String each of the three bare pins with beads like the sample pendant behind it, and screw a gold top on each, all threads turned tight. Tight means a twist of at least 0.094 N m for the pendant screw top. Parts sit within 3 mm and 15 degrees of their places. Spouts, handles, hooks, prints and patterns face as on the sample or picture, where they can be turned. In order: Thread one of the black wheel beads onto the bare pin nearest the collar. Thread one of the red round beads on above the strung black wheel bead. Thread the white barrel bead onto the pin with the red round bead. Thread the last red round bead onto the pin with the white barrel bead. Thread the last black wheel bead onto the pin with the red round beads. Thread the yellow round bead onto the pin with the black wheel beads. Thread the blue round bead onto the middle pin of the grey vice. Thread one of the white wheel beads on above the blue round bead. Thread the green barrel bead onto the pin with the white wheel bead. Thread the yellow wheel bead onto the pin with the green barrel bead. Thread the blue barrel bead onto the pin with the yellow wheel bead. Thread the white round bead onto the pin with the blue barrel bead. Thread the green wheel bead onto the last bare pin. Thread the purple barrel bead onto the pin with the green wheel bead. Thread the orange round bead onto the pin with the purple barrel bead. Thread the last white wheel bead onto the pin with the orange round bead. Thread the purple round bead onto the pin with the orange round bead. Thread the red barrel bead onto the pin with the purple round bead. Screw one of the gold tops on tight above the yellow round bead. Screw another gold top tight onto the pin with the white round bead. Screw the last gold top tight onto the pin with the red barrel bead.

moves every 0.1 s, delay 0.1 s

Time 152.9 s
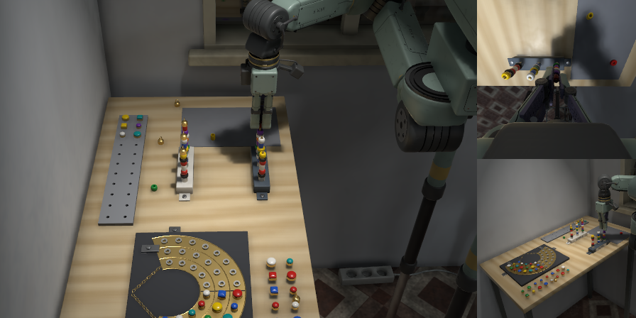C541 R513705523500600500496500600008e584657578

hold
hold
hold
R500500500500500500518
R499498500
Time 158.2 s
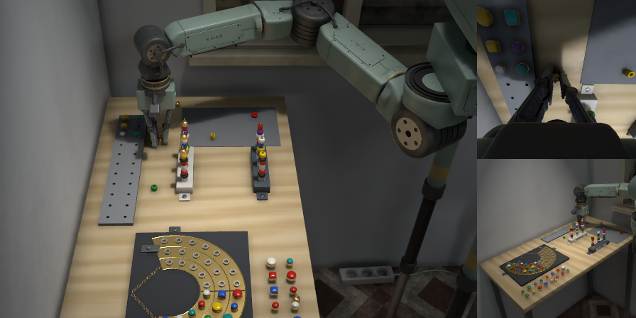C541 R454727536500600500600500506011e541664562

R501458499500487500500
R506451494500485500500
R513453488500484499500
R522457482500483499500
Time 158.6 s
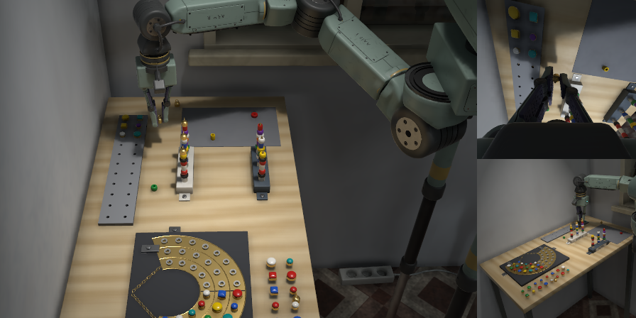C541 R456710534500600500597500523011e542657560

R530463478500483500500
R537469476500483500500
R542474475500483499500
R546483475500483499500e526486509
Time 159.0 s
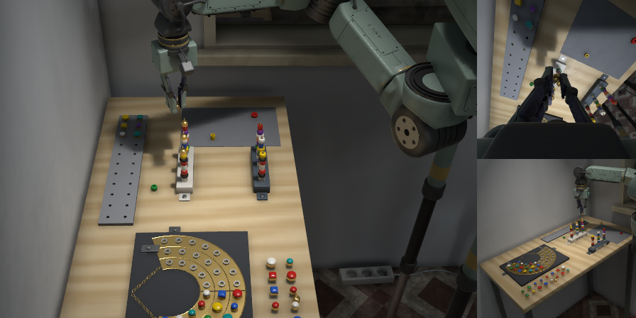C541 R469695525499600500589501546011e549649562

R548491475499483499500
R550498475499483499500
R550503475499483499500
R549509474500483499500
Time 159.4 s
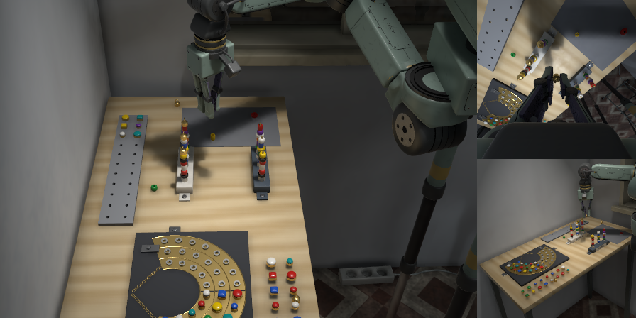C541 R488692515499600500575501566011e560645566

R547512472500483499500
R544514472499483499500
R540515474499485498500
R531514480499488499500e504506504
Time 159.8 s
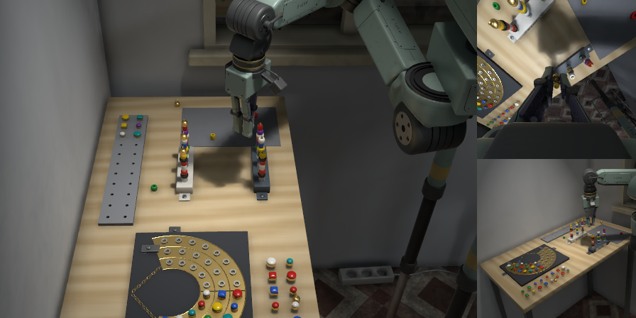C541 R507696504499600500557500582011e567647570

R520511486499492499500e502502502
R510507492e500502501
R505504496
R501502499
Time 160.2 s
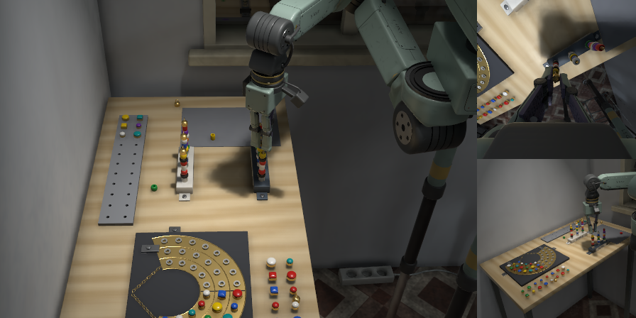C541 R515700499500600500549500587011e568648571

hold
hold
R499504500501496500500
R499507500501492500500
R499508500
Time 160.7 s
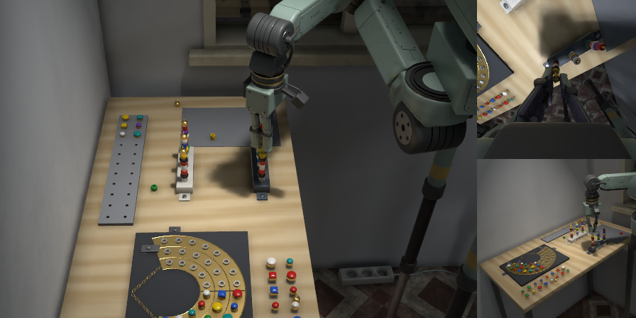C541 R515701499500600500547500588011e568649571

R500505500500497501500
R500504499
hold
R500502500
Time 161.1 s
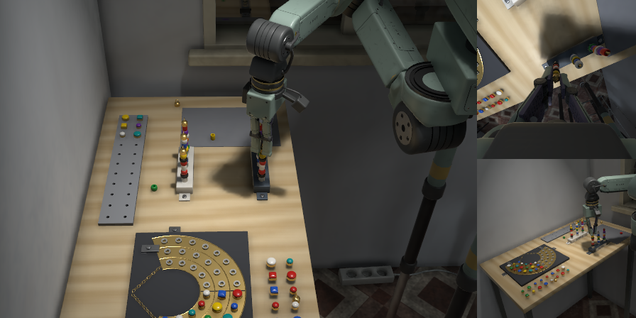C541 R514703499500600500542500591011e567651572

R500502500500503500500
R500502500500518500500e502498500
R500502500499534500500e501500500
R500501500499547500500e500502500
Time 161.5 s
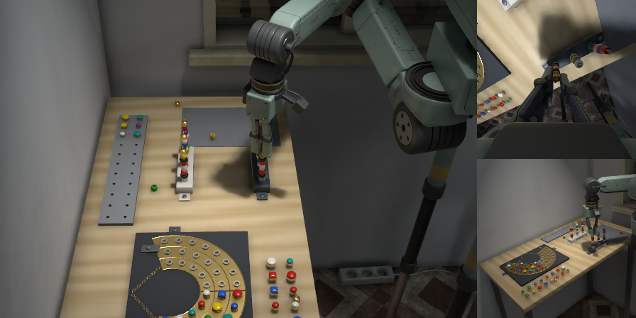C541 R515704499500600501550500587011e567650572

R500501500500554500500e499501500
R500501500500558500500e499501500
R500501500500558500500e499501500
R500500500500558500500e501497499
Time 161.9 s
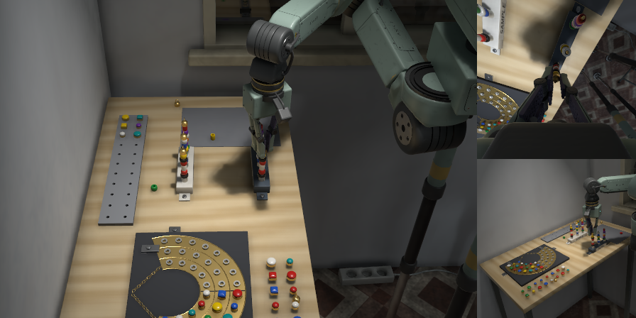C541 R515704499500600500595500531011e567651572

R500500500500558500500e500500500
R500500500500559500500e499503501
R500500500500558500500e500499500
R500500500500559500500e500500500
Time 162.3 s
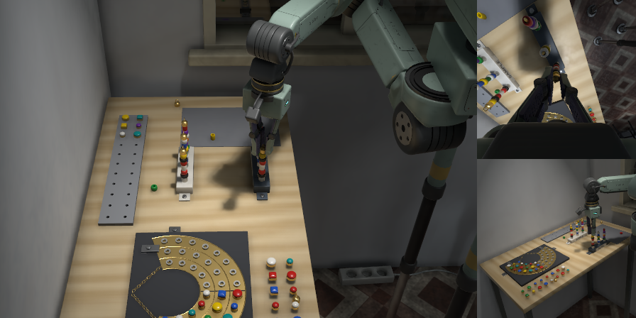C541 R515704499500600500588500452011e567651572

R500499500500558500500e499503501
R500499500500557500500e500500500
R500499500500558500500e500499500
R500499500500559500500e502496499
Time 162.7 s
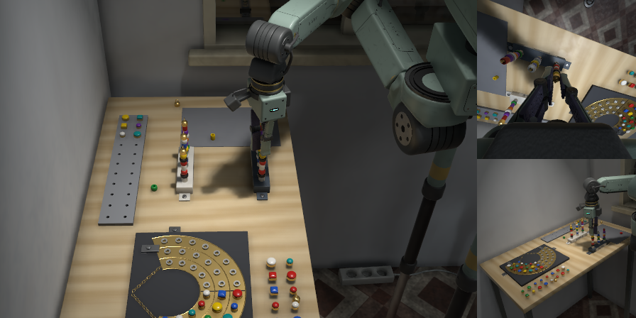C541 R514704499500600500525500403011e567651572

R500498500500559500500e501498500
R500498500500559500500e499502501
R500498500500559500500e500499500
R500498500500558500500e500498499
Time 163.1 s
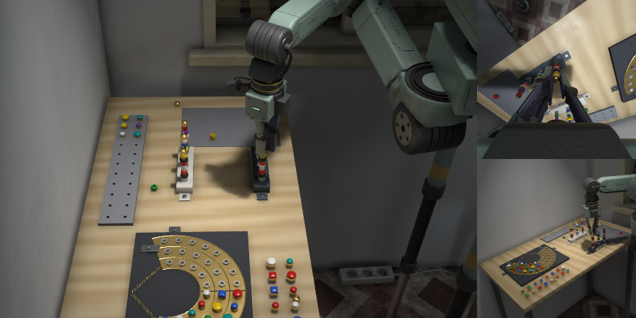C541 R514704499500600500444500417011e567651572

R501498500500558500500e501499500
R501497500500559500500e503495499
R501497500500556500500
R500497500500546500500e510479493
